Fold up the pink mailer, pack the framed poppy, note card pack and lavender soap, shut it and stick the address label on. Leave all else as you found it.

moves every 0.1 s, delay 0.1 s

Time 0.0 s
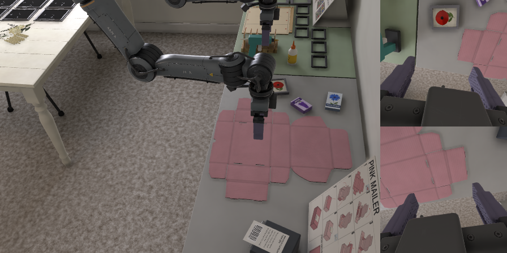C543 R532715471500600500478500402094e448669503 L555717601500600500478500402094e469672628

hold
B500495501
B499483505
B498467509
B498455512
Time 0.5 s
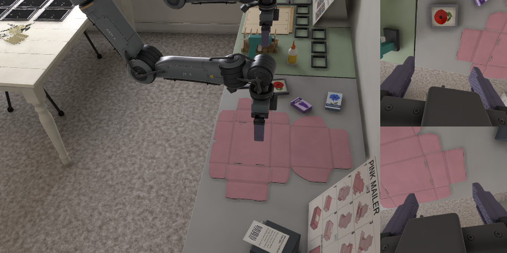C543 R532716468500600500479500402094e447669501 L553717599500600500479500402094e468672626

B498449514
B498450514
B499456512
B499468509
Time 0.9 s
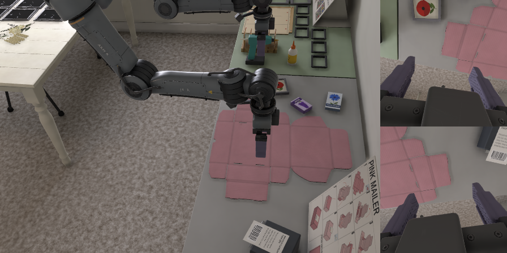C543 R531715451500600500483500401094e445669482 L547717582500600500483500401094e461672607

B499485504
hold
hold
hold
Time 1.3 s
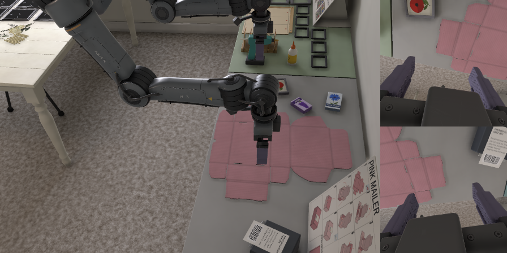C543 R531716447500600500485500401094e445669474 L545717579500600500485500401094e458672600

hold
hold
R491504509500502496460 L491504497499498496460
R480509520499505490460 L480508494497496491460
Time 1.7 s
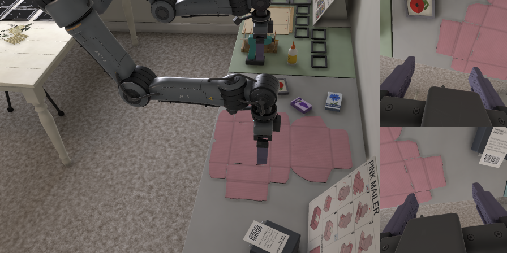C543 R531715447501600500484500401094e445669474 L545717578501600500485500401094e458672600

R465517533499509484460 L464515491495493485460
R457520543498511479500 L458517487493490480500
R452521547498512477460 L453518486492490478500
R454520545498512477471 L454517485492490478460
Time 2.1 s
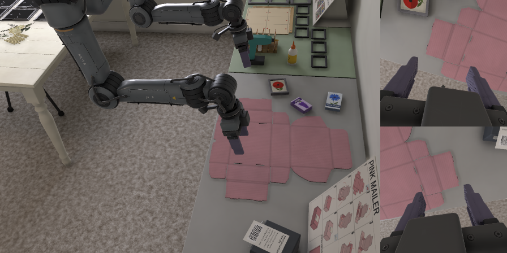C543 R514723462527596497471505404060e418679486 L530723572526596494497495400077e435679606

R464515536499510481500 L464513487494492483468
R476509524499506487500 L476509492495495488500
R490503512500503493500 L490504495
L496502498
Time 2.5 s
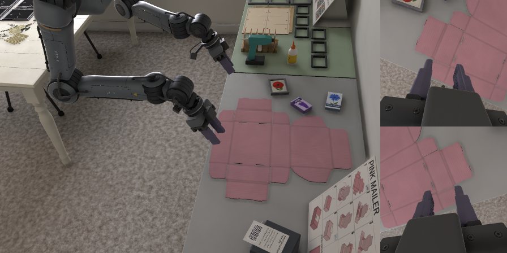C543 R499728476549587491461513409038e384677494 L515728567549587491505487401038e418678625

R501500500500500500500
hold
R500501500 L500500500500500500500
hold
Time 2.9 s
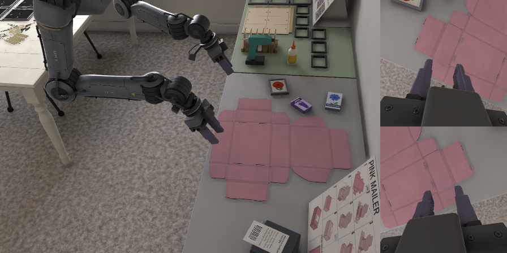C543 R499729476549587491461513409038e383676495 L515729567549587491505487401038e417677626

hold
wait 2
R500503500e500503501 L500503500e500503500
R500508500e500508501 L500509500e500508500
R500514500e500515500 L500514500e500515500
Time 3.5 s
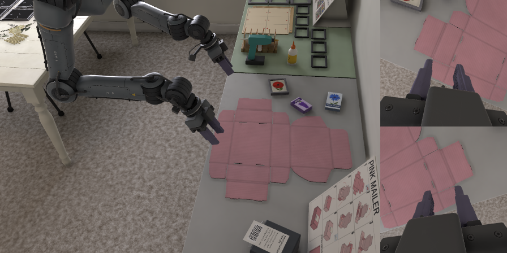C543 R499730476549587491461513409038e383678495 L515731567549587491505487401038e417679626

R500519500e500519500 L500519500e500519500
R500524500e500520500 L500523500e499521499
R500526500e500520501 L500526500e498520498
R500523500e500520501 L500523500e499520499
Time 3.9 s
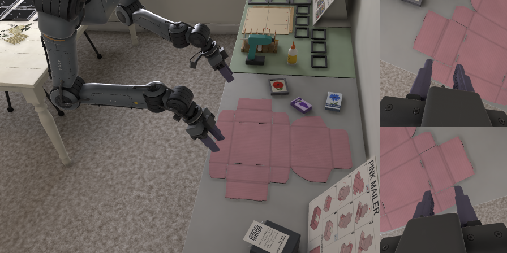C543 R499739476549587491461513409038e383684495 L515739567549587491505487401038e417686625

R500520500e500520500 L499520500e500520500
R500519500e500520500 L500520501e500520501
R499518500e500520500 L500519500e500520501
R500519500e500520500 L500519500e500520500
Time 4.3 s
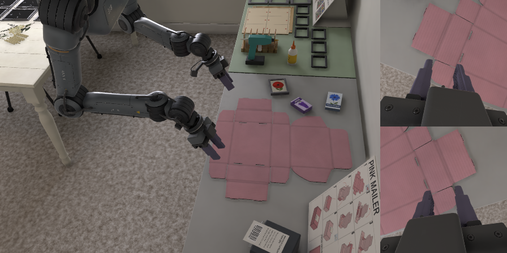C543 R499749476549587491461513409038e383693495 L515749567549587491505487401038e417695625

R500520500e500520500 L500519500e500520500
R500520500e500520500 L500520500e500520500
R500520500e500520500 L500520500e500520500
R500519500e500520500 L500519500e500520500
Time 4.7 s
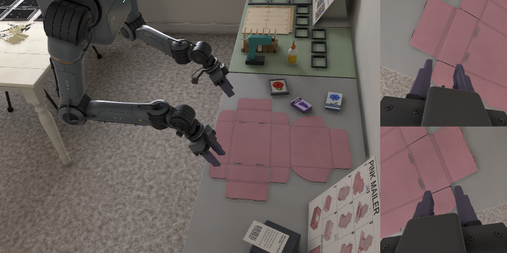C543 R499758476549587491461513409038e383702495 L515758567549587491505487401038e417704625

R500520500e500520500 L500520500e500520500
R500520500e500520500 L500520500e500520500
R500520500e500520500 L500520500e500520500
R500519500e500520500 L500519500e500520500
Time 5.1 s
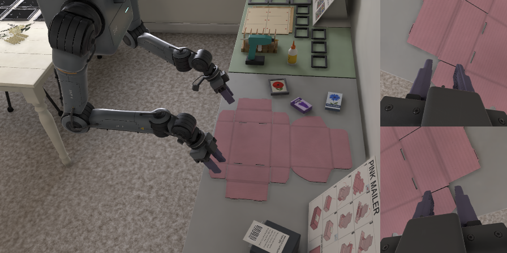C543 R499768476549587491461513409038e383714495 L515768567549587491505487401038e417715625

R500516500e500520499 L500516500e501520501
R500511500e499518498 L500511500e502518502
R500506500e500510499 L500506500e502510502
R500502500 Le501502500
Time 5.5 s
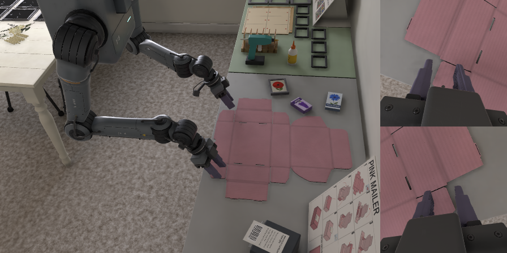C543 R499773476549587491461513409038e383720495 L515773567549587491505487401038e417721626

hold
hold
hold
R500507500 L499506500
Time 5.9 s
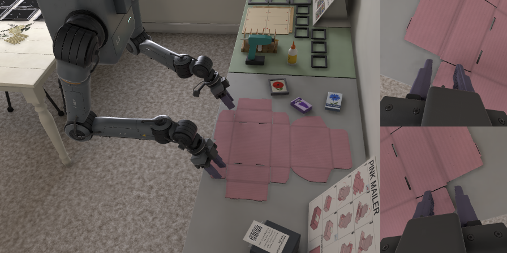C543 R499773476549587491461513409038e383721495 L515773567549587491505487401038e417722626

R500513500 L499513500
R500516501 L499516499
R500515502 L499515497
R501509505 L498509494
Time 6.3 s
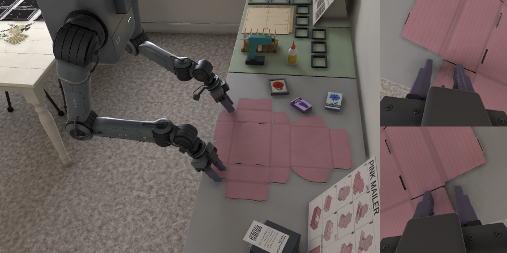C543 R499778476549587491461513409038e383721496 L515778567549587491505487401038e416722624

R502503508 L498503492500500499500
R502503511500499500500 L497503489
R502503512 L497502488
R501501509 L497501491
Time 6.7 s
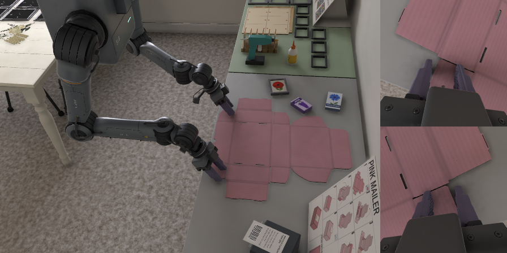C543 R500779478549586490461512409039e383721495 L515779564550586493505488401039e418722624

R501498506 L498498495
R501491507 L498491495
R502482508 L498482493
R503478511 L498477489
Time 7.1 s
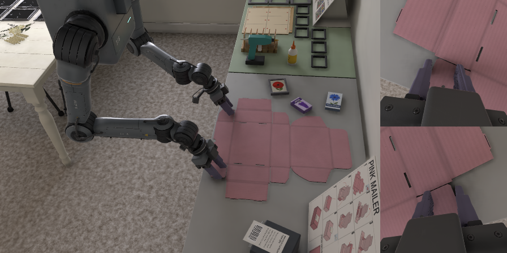C543 R499777479549586490461511409040e383721494 L514777563550586493506488401040e419722624

R503479513 L497478488
R501486505 L498486495
R499497495 L500497505
R498516489 L502516512
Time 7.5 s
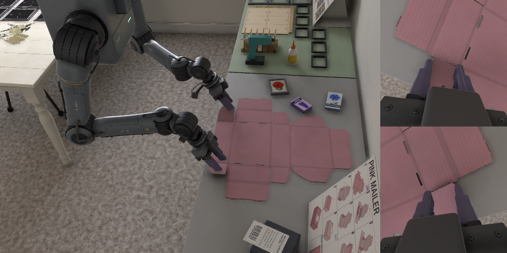C543 R500769481549587490461512409038e383721491 L514769561550586492505488401038e423722626

R497530489 L502530512
R499523498 L499523503
R501507507 L498507493
R503491510 L499491489
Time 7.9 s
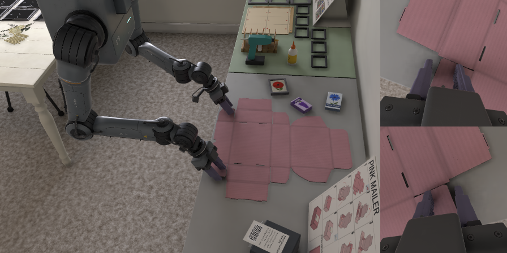C543 R499778479549587491461513409038e383721496 L514778564549586491505487401038e417722623

R503481510 L499480490
R504476516 L496476484
R505477523 L495477477
R507482531503499500500 L493482469497500501500
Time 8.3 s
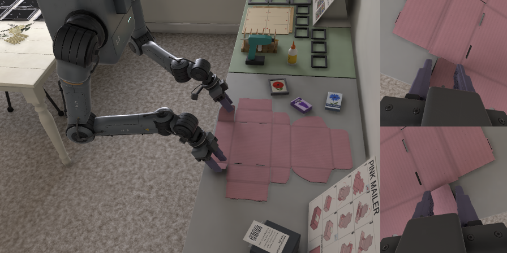C543 R500770483549586490461512409039e384721493 L514770560550586492505488401039e422722625

R507488534505500499500 L492489466495500502500
R507499534506500499500 L491499466494500502500
R506510533507500499500 L493509468494500501500
R505518526507500499500 L494518475494500501500
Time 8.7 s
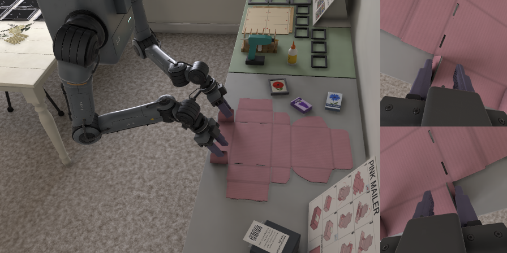C543 R503767498550586497461519410038e387722492 L511767545548586486506481402038e428723618

R503522517507500498500 L496522484493500501500
R501521509505500499500 L497521492494500501500
R499516504503500499500 L498516497497500501500
R500510500 L500509500
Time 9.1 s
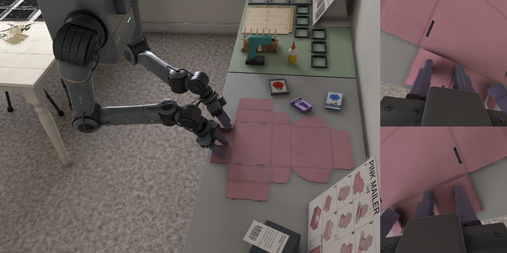C543 R504776505551586504462527412038e387720504 L510776538547586479506473404038e418724609

R500502499 L500502501
R500492500498500501500 L500492500501500499500
R500483499496500501500 L500483501504500499500
R499477490495500501500 L502477509505500499500e525500516
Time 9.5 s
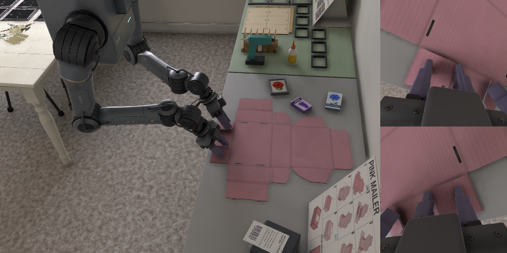C543 R504774505551586503462526411038e386720504 L510774538548586480506474404038e418724609

R498476481494500501500 L506476518506500499500
R506484479495500501500 L515484518505500499500
R518493477496500501500 L526493513504500499500
R533499469496500501500 L543499514504500499500
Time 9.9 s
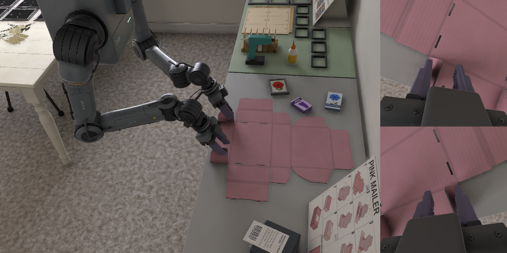C543 R506766497550586496462518409038e389722494 L514766545549586487506481402038e428724616

R545502462496500501500 L557501516504500499500
R553507459497500500500 L565506515503500498500
R555513459498500498500 L567512514
R553516462 L565516513500500498500
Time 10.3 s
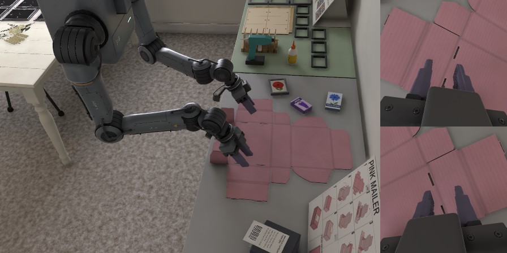C543 R527769481550586491462513409038e407724493 L539768552550586491505487401038e436723608

R550515466499500498500 L560516511
R539512473 L547512508
R525508482500500499500 L531507505500500498500
R511505491 L514504503
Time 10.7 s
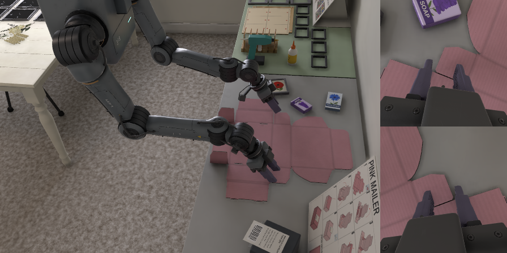C543 R548775468552585491462513409038e432720492 L564775558552585491505487401038e452719597

hold
hold
hold
L501500500
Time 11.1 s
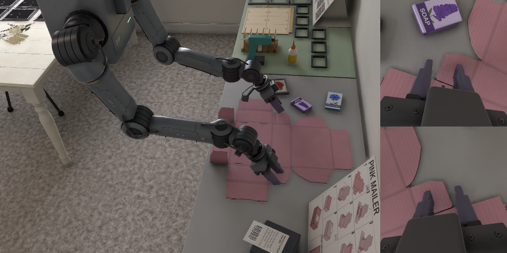C543 R549775467552585491462514409038e433719491 L565775558553585491505487401038e453718597

hold
Re499501496
Re496502488
Re495502482
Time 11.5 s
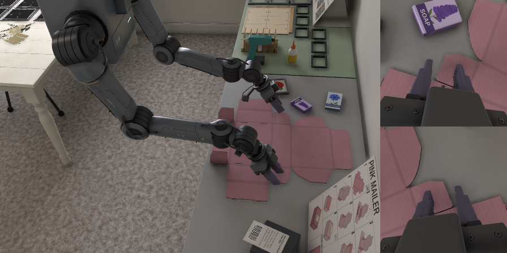C543 R549775467552585491462514409038e432720491 L565775558553585491505487401038e453718597

Re495501480
R501503500e497500481 L500503500
R502511501e500499487 L502511498
R502515503500501500500e503499495 L502515495499501500500
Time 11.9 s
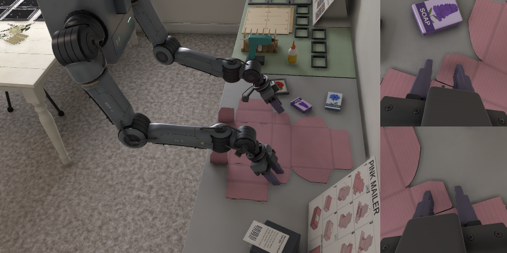C543 R549777467552585491462513409038e431720482 L565776558553585491505487401038e453718596

R502509506 L500509493
R502503508 L498502492
R502503512 L498503489
R502503512 L498502491
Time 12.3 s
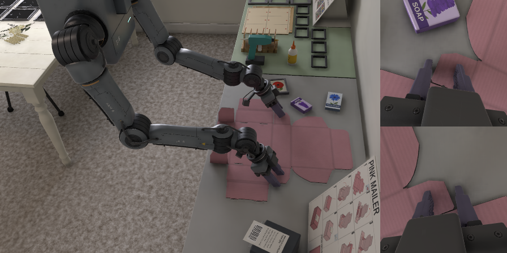C543 R550779468552585489460512409039e432720481 L566779555553584491505487401039e454718595

R501501509 L498500493
R501497507 L498496495
R501489508 L498488494
R502480509502499499500 L498480491
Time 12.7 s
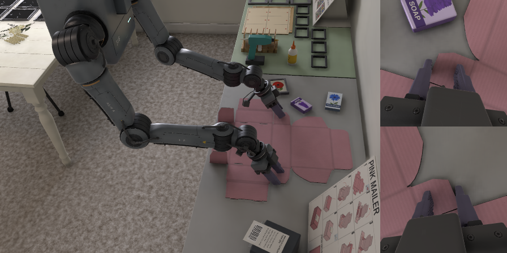C543 R550778470551585489460512409040e432720481 L565778554553585492505487401040e455717594

R504477513 L497477488
R503480511 L497480489
R501489503 L499489498
R498503493 L501503508
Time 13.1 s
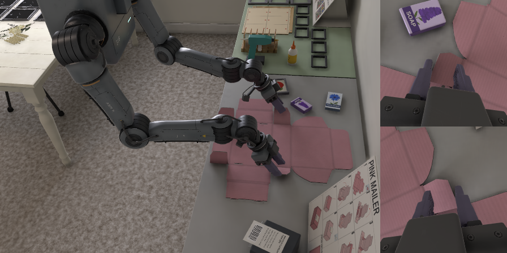C543 R551769473552585490461513409038e432720481 L565769552553584491504487401038e454718595

R497522487 L503522514
R497530490 L502530510500500500500
R499518501 L499519499
R502500509 L498501491
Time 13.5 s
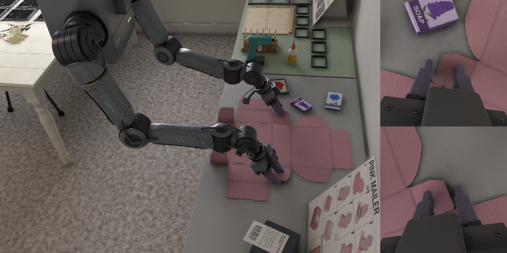C543 R550778469552585491461514409038e432720482 L565778556552585491504487401038e454718595

R503487510 L498486490
R503479512 L498479488
R504476519 L496476482
R506479526 L494478475
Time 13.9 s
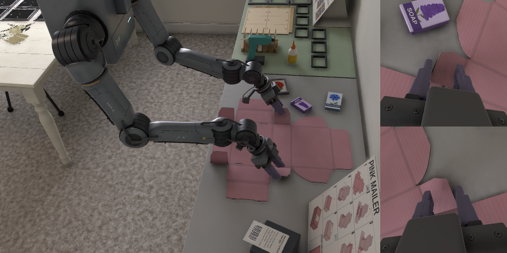C543 R551772472552585490461513409040e432720482 L565772552553585492505487401039e454717594

R507485533503499500500 L492484468497501501500
R507492534505500499500 L492492466495500502500
R508501534507500498500 L492501466493500502500
R507512530507500498500 L493512470493500501500e497496486
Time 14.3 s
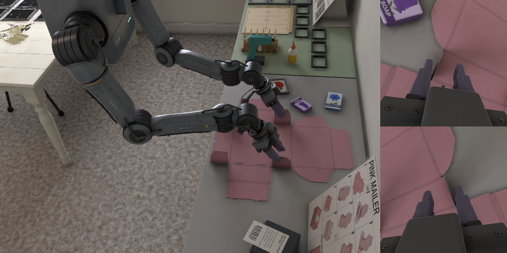C543 R553766486553585494461518409038e433719486 L563766538551585487504482402038e455716589

R504520523507500499500 L494520478493500501500e500498494
R502523515506500499500 L496523486494500501500e501499497
R501520508504500499500 L498520494496500501500e503500501
R500514502503500499500 L500513498497500501500e504500504
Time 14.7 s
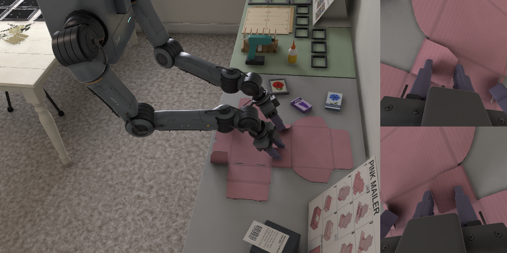C543 R555774495554584502462527412038e435718493 L561774529550584479505473404038e455715585

R500507500 L500507500e502500504
R500499500499500500500 L500499500500500500500
R500490501497500501500 L499489499502500499500
R499481497496500501500 L500480502504500499500
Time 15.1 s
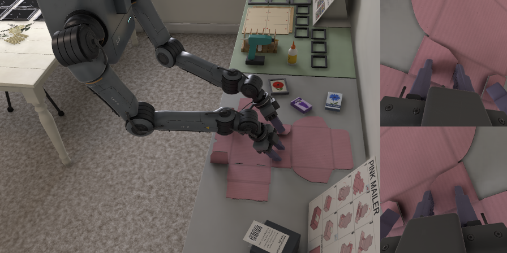C543 R555776496554584502462527412038e435718494 L561776529550584478505472404038e456715586

R497475487495500501500 L503476513506500499500
R493478480495500502500 L502478521506500499500
R486488483496500502500 L494488522505500500500
R475497484496500502500 L484497525504500501500
